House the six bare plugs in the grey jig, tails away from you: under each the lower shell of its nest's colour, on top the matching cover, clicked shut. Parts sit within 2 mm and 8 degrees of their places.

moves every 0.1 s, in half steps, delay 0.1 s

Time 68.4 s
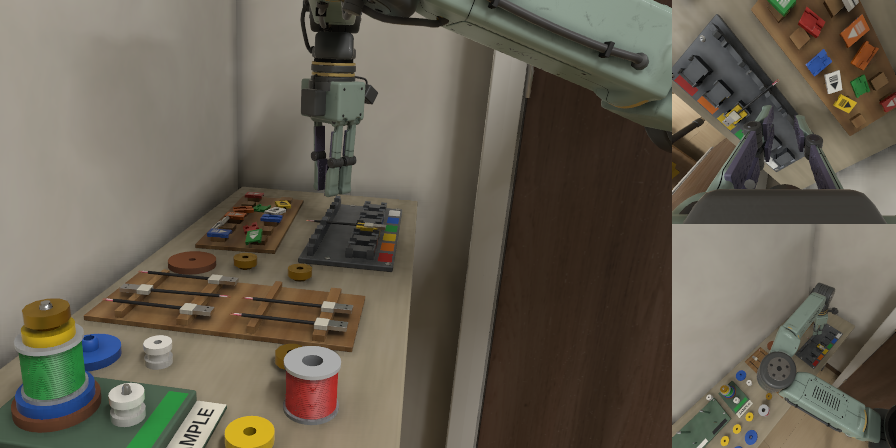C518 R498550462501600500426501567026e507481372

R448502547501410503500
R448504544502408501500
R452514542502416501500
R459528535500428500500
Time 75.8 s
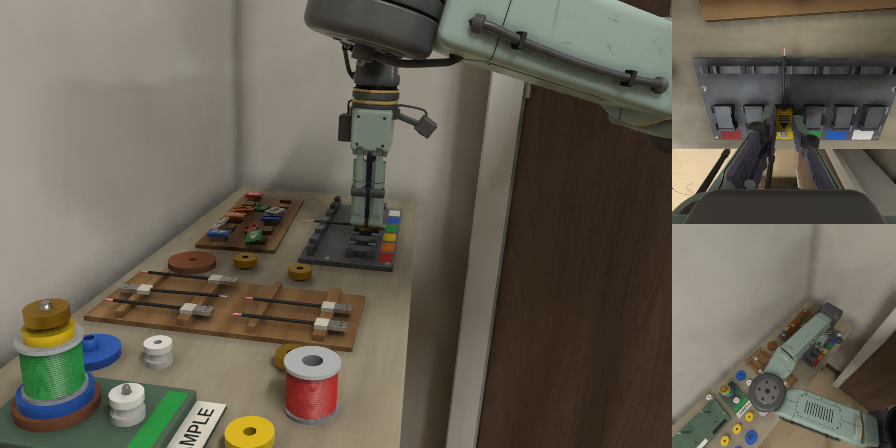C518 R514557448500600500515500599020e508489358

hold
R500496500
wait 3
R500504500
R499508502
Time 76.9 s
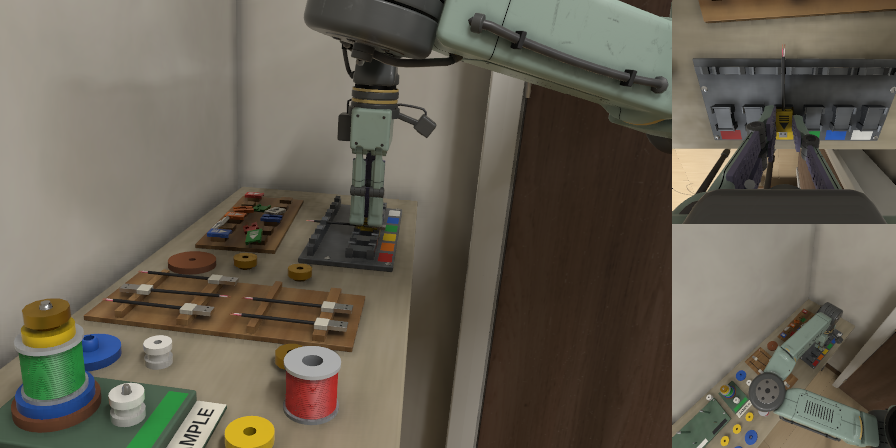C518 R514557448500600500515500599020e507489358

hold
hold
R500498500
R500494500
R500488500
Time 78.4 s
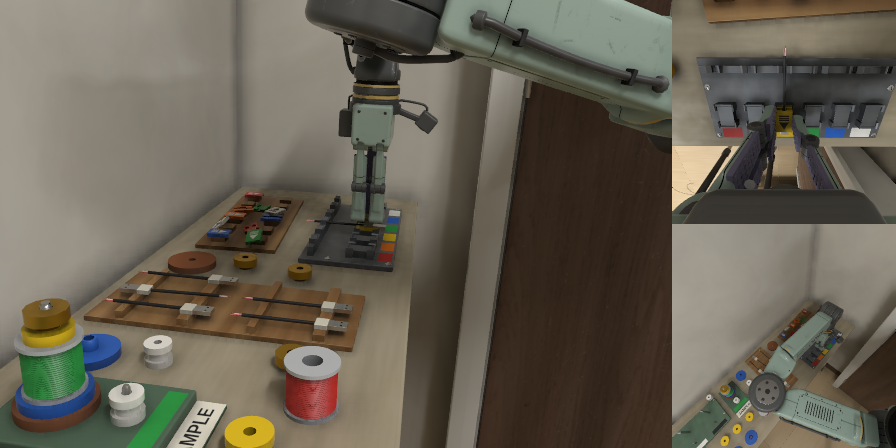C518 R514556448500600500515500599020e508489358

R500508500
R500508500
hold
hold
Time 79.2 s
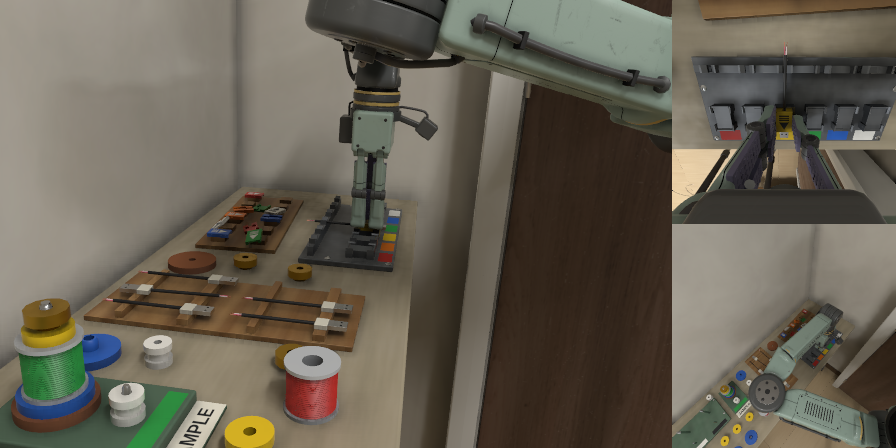C518 R514558448499600501515499599020e507490358

hold
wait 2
R500518500
R500510500
R500506500
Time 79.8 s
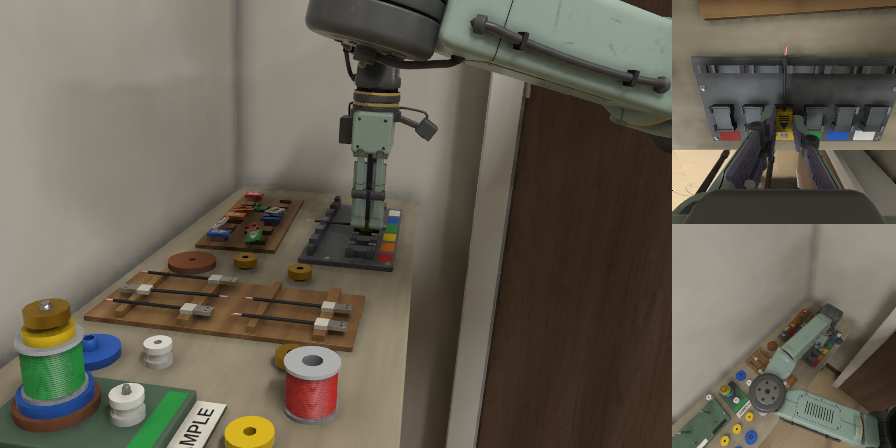C518 R514558448499600500515500599020e507490358

R500502500498500499510
R500500500498500499506
R500500500
hold
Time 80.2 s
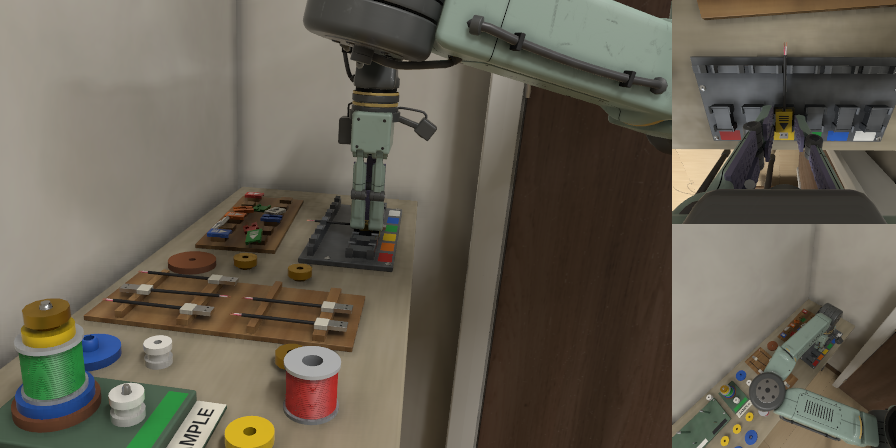C518 R514558448500600500515500599026e507490358

R500498500
R500492500
R497484501500496500509
R485480504502480501500
R470478508502460501500
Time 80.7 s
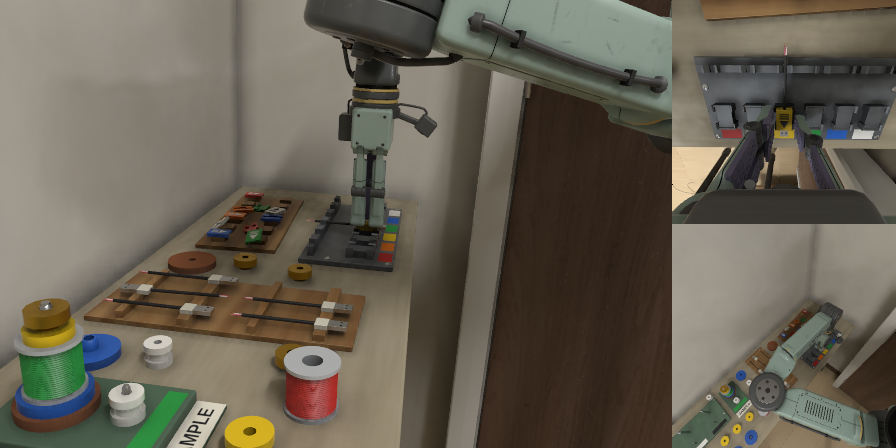C518 R514556448500600500513500599028e508488358

R452476513500438500500
R440474517500422500500
R434480518500414500500
R431486518500412500500
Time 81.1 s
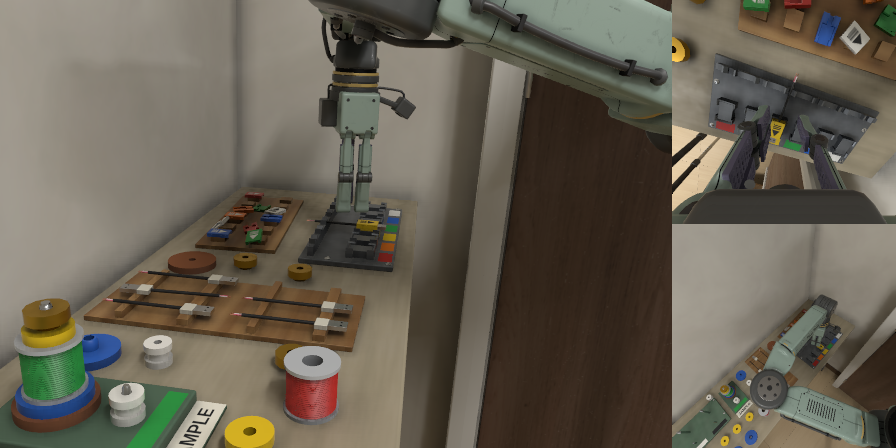C518 R503551451500600500468500595035e508484361

R431494518500412500500
R433500519502414501500
R433504519502412501500e498486530
R437508517499416502500
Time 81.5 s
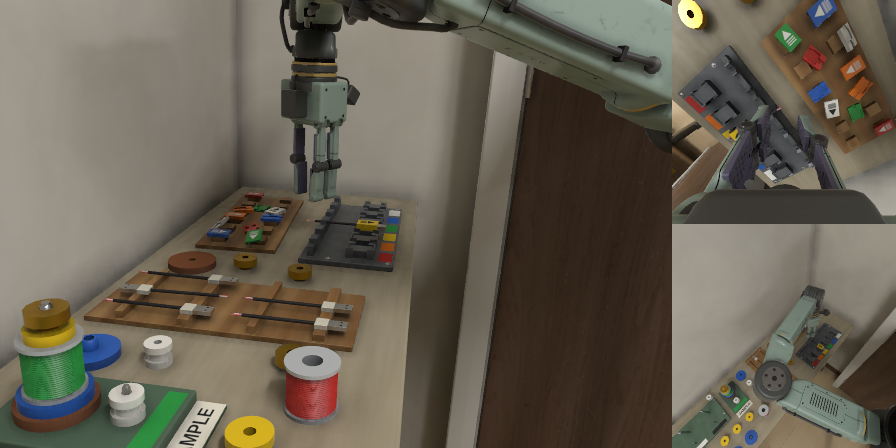C518 R490550455501600500419500559035e507481367

R444520515499426502500
R456532511502442501500
R471532507502462501500
R488522504
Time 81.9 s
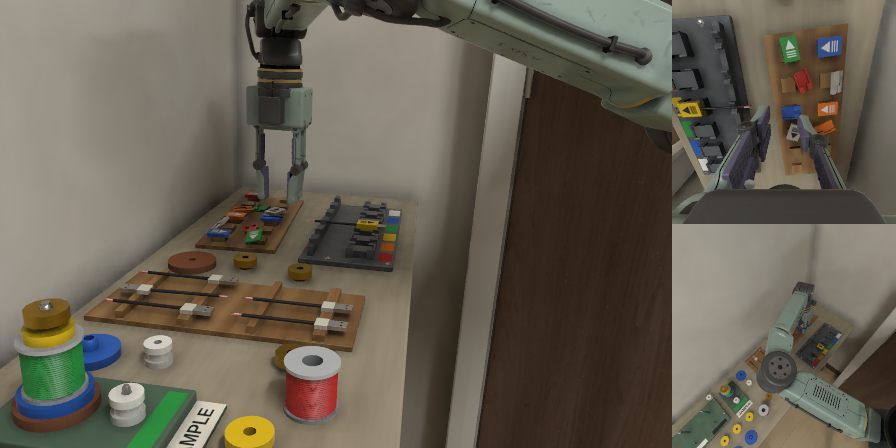C518 R479555457501600500401501514035e506483372

R499512502499496502500
R500504500
hold
hold
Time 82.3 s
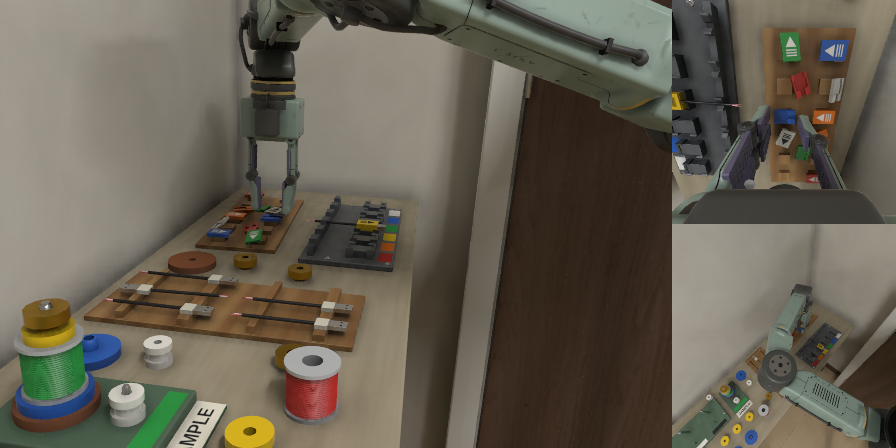C518 R478557458500600500400500510035e506483373

hold
R500514500
R500526500
R500526500
R500512500500500500490
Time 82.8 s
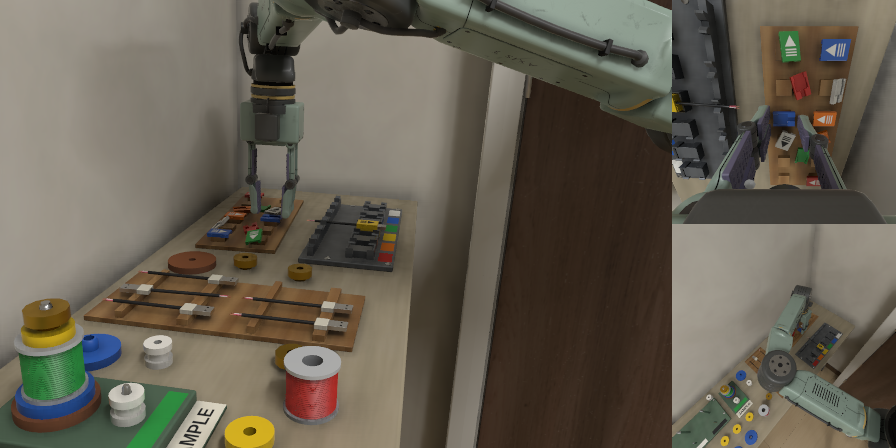C518 R478560458500600500400500510035e505485373

hold
hold
hold
R500500500500500500492
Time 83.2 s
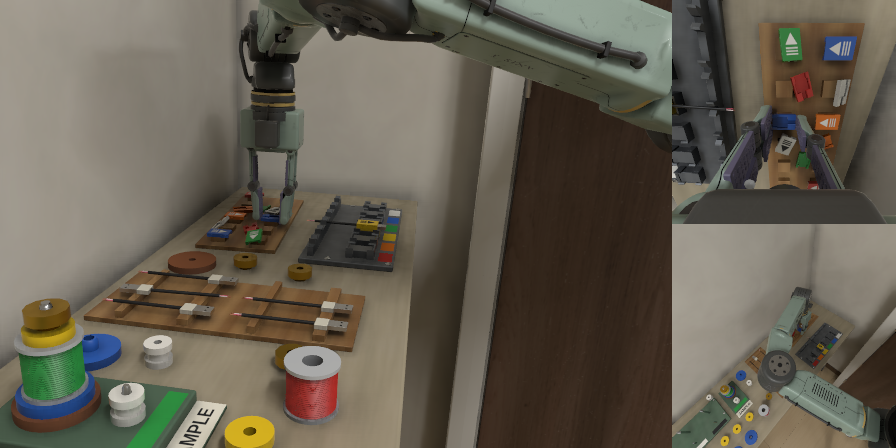C518 R478561458500600500400500510030e505485373

hold
R500498500
R500490500500500500504
R502480501
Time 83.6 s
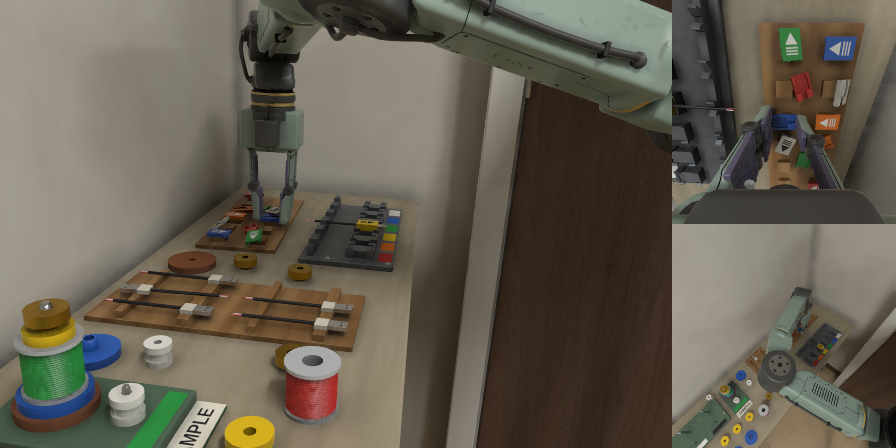C518 R478560458500600500400500510029e505485373

R512460504
R532448510
R567454520500504500500e503490499
R598472527e499502502
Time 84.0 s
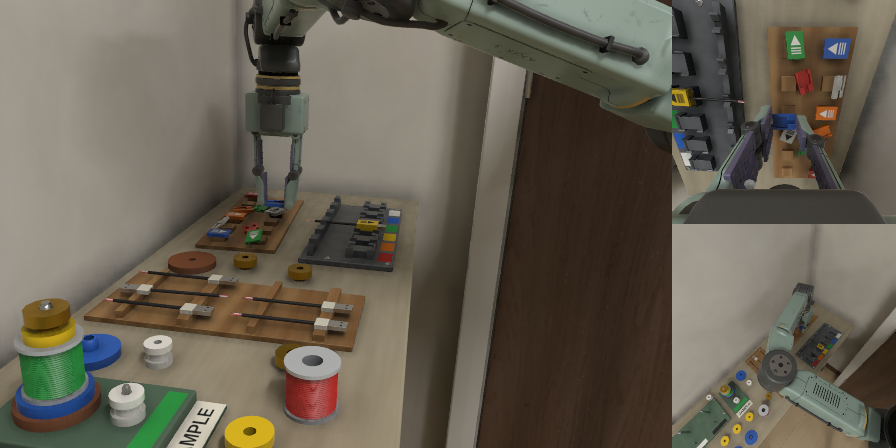C518 R482552459500600500400500510029e507481372

R616496532501504498500
R621510535501506498500
R606522530
R589530525498504499500
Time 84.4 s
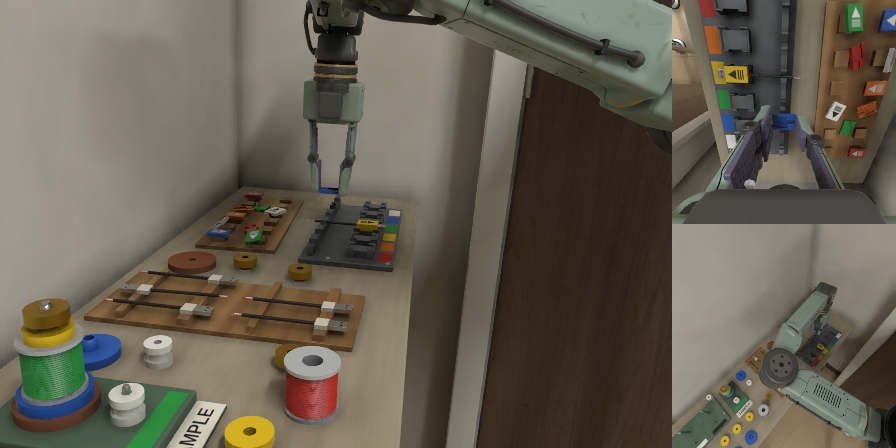C518 R505551465499600500401499514029e506480376

R563528517
R538518512501502498500
R517508504
hold
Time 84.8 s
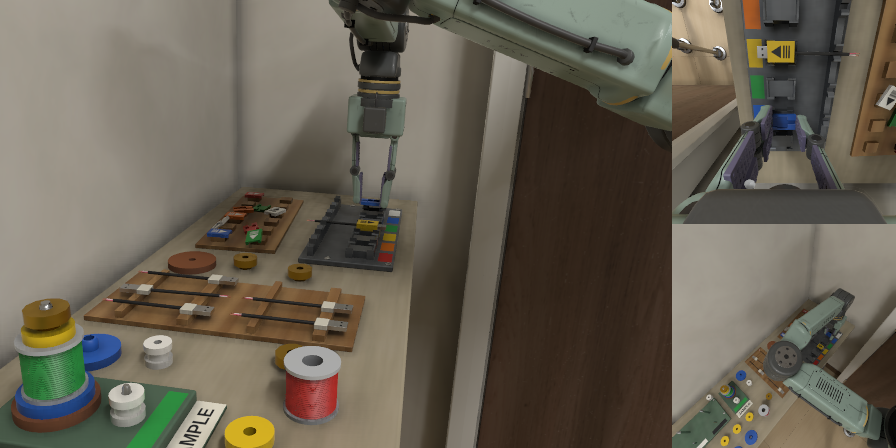C518 R517556469500600500401500515029e506481380

hold
hold
R497504501
R498510499
R500512500
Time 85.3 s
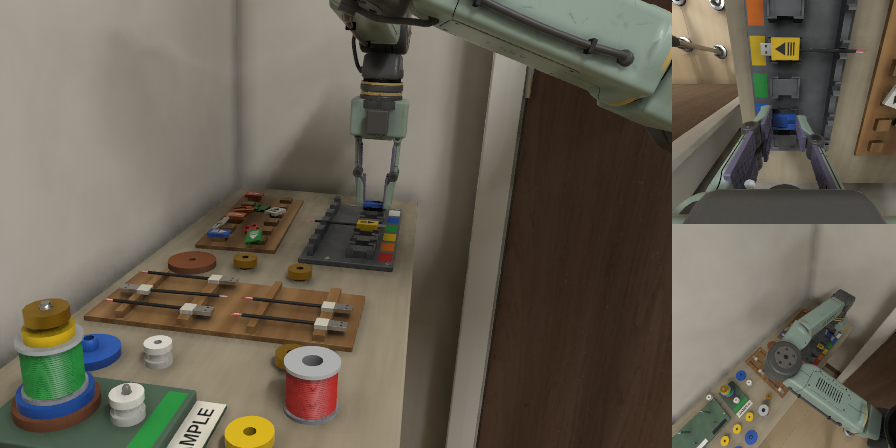C518 R517557469500600500401500515029e506481380

R500510500
R500506500
R500504500
hold
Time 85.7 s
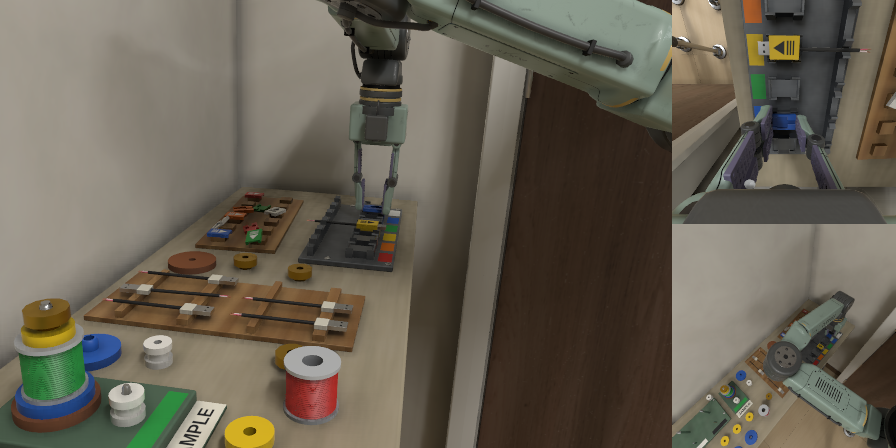C518 R517558469500600500401500515029e506482380

hold
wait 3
R500500500500500500510
R500500500500500500506
hold
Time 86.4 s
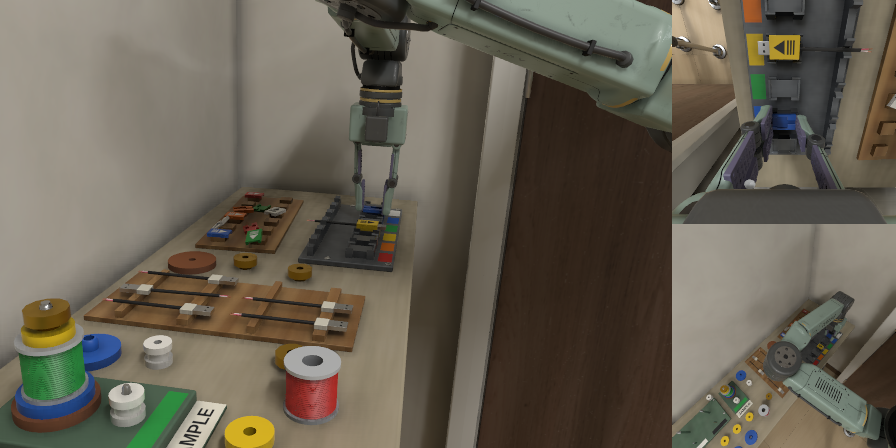C518 R517559469500600500401500515031e506482380

hold
R500496500
R500488500
R492480487500508500485
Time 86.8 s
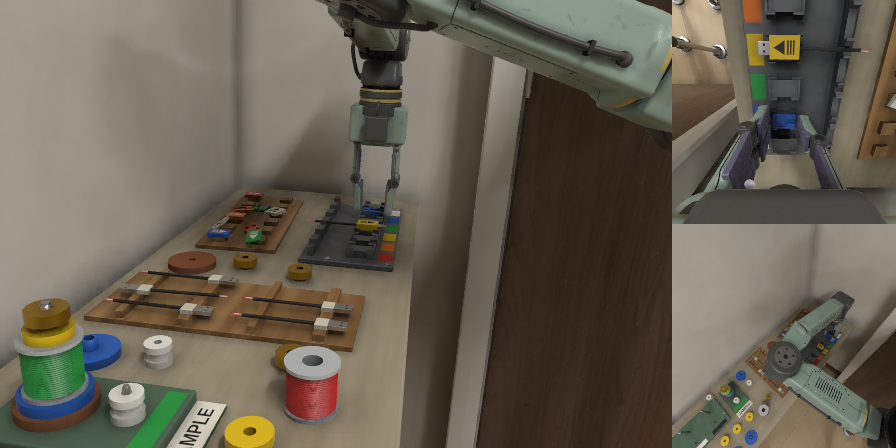C518 R517558469500600500401500515036e506482380

R476474464500524500500
R455472435500542500500
R437470408500558500500
R426472393500568500500
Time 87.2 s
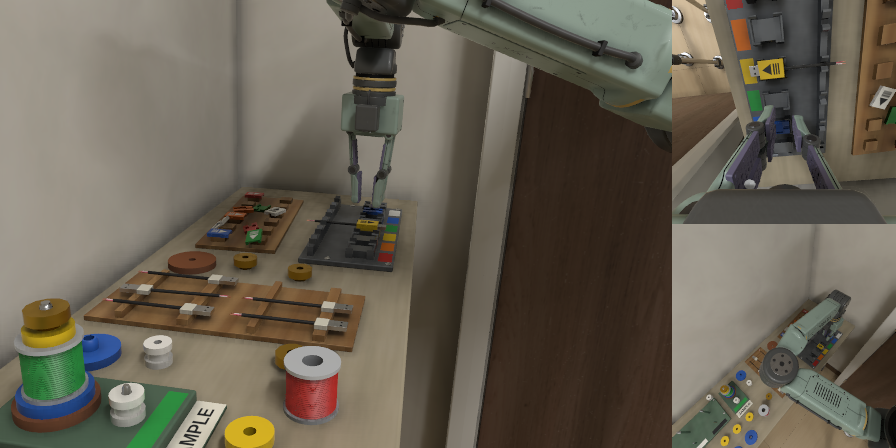C518 R511553460500600501406500535021e507481366

R425478387498572499500
R425488387497574501500
R422496385499574502500
R422500388500574500500
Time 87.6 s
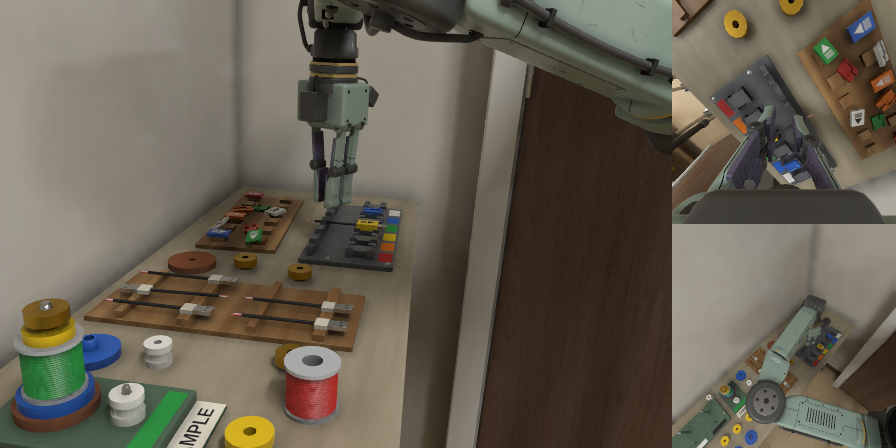C518 R498549439500600500430500572021e512485350

R422502388498574499500
R423506386497574501500
R425508387499572502500
R431516399499566502500
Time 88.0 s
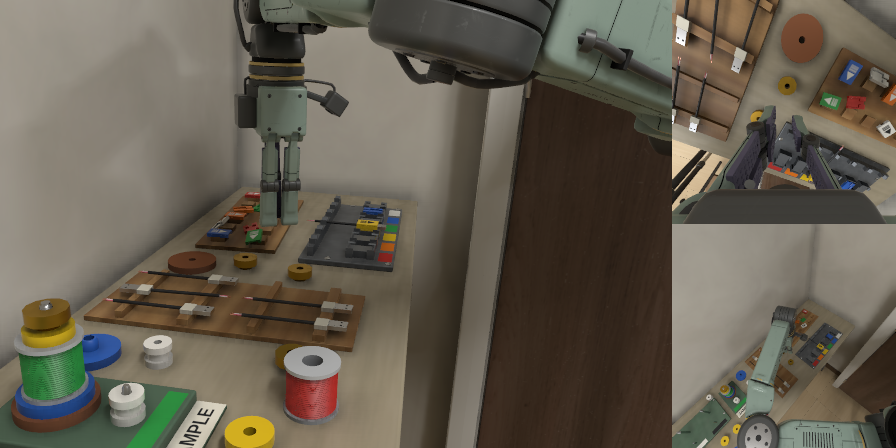C518 R480550413501600500481500598021e521493331

R447530422499552502500
R464536451499534502500
R482530477499518502500
R493518493
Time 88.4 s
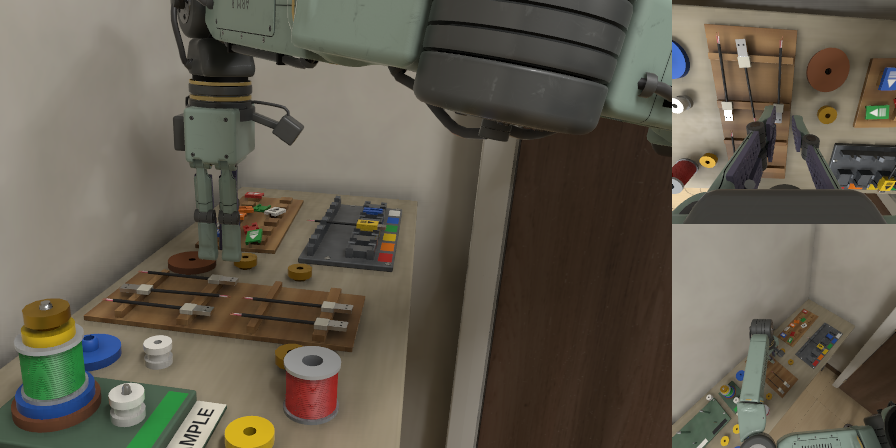C518 R470554399500600501512499599021e523498326

R500508500
hold
hold
hold
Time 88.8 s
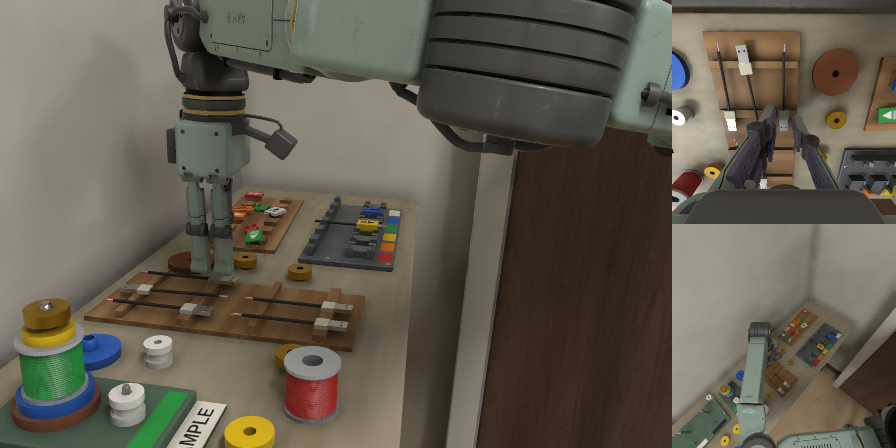C518 R469557398500600500515500599021e523499326

hold
R497506501
R496512499
R497518501
R500520500
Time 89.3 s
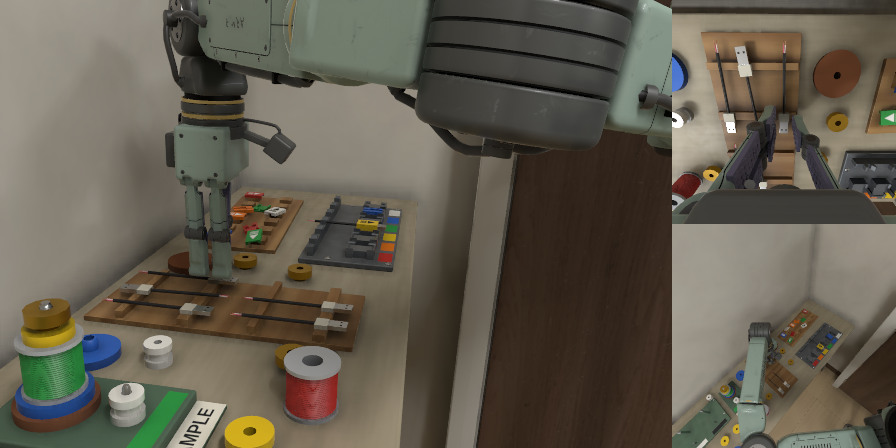C518 R469558398500600500515500599021e523499326

R500514500
R500506500500500500489
R500502500
hold
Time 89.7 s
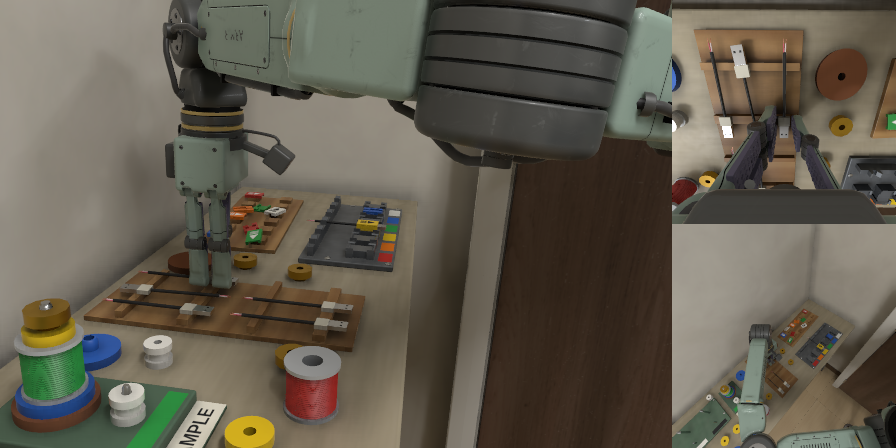C518 R469561398500600500515500599015e523501326

hold
hold
R500500500500500500494
R500498500500500500504
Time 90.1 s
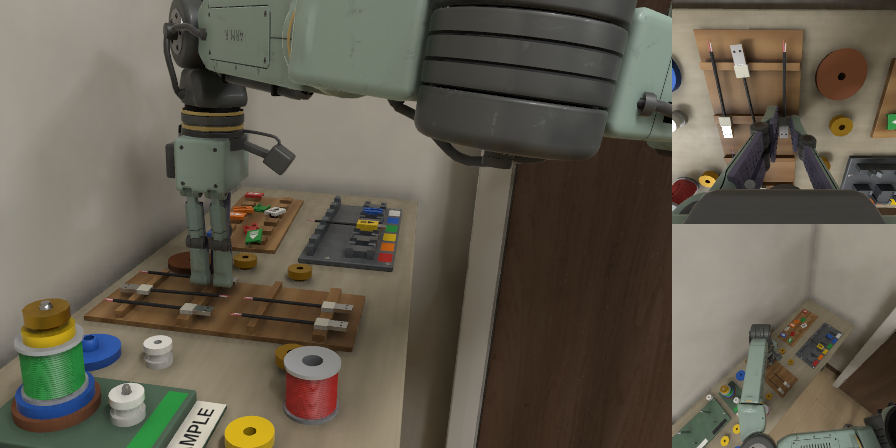C518 R469561398500600500515500599014e523501326

R500490500
R501478503
R508460513
R520446531
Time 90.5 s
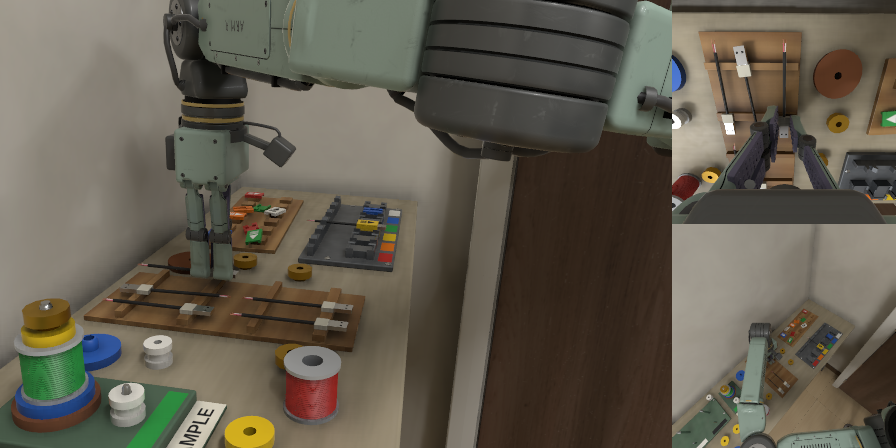C518 R469556399500600500515500599014e523499326

R544452562
R564470593
R576486611
R580494616
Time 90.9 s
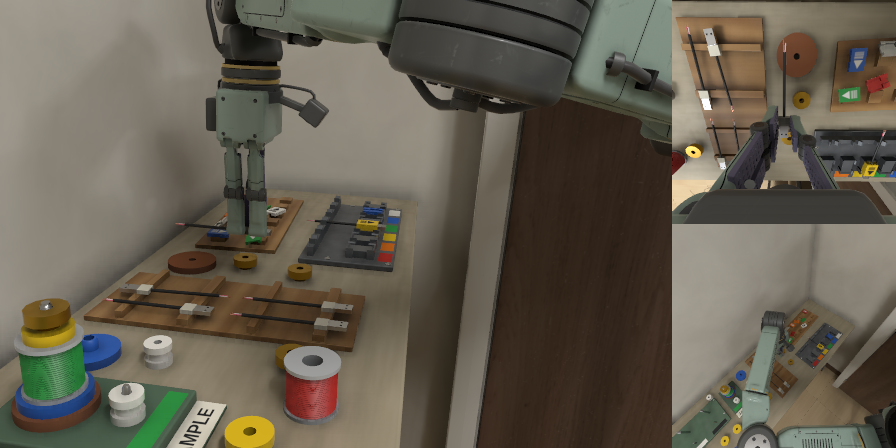C518 R481549416499600500515501599014e518493334

R580498616
R580500616
R580502614
R578502612
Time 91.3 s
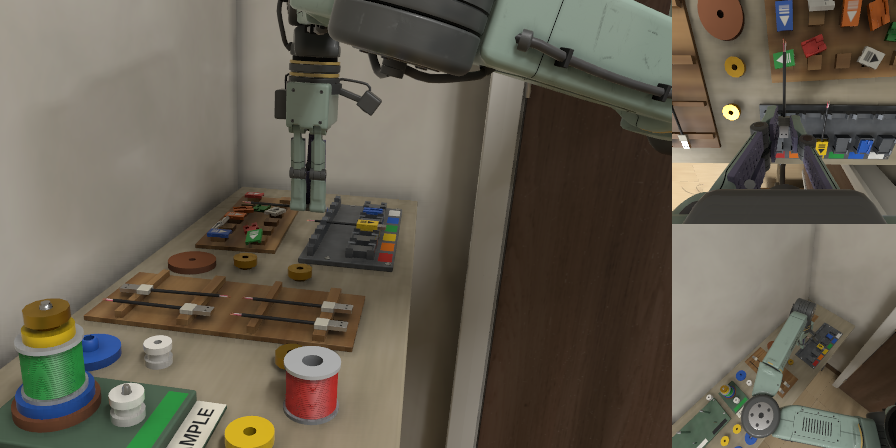C518 R495549436500600499515501599014e512491345

R578504615
R576508611
R568516598
R555524579
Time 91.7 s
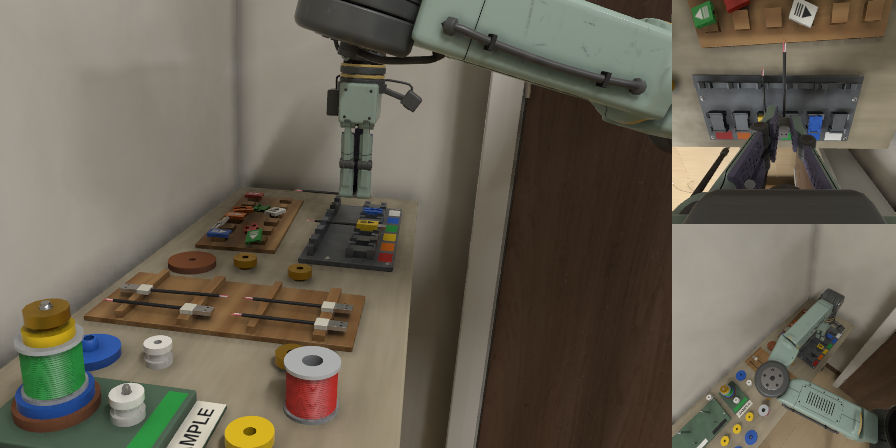C518 R511550459500600499515501599014e505489367

R537530552
R516528526
R504518508
hold
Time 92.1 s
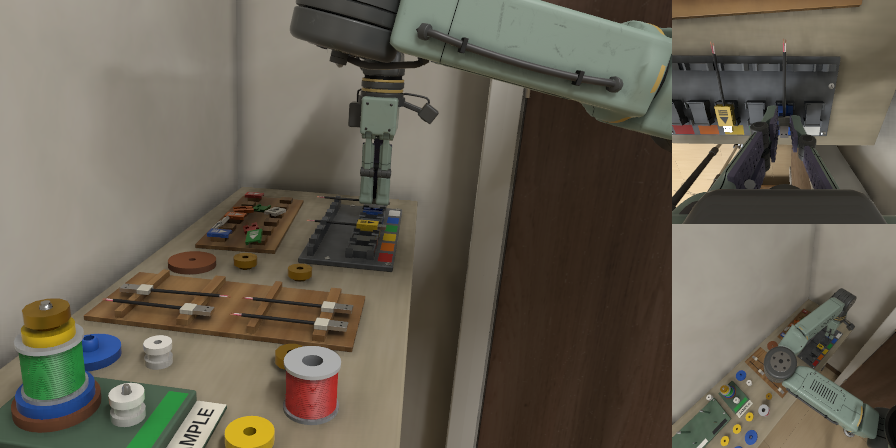C518 R518556468500600500515500599014e503491379

hold
hold
R500504500
R500508500
R500510500
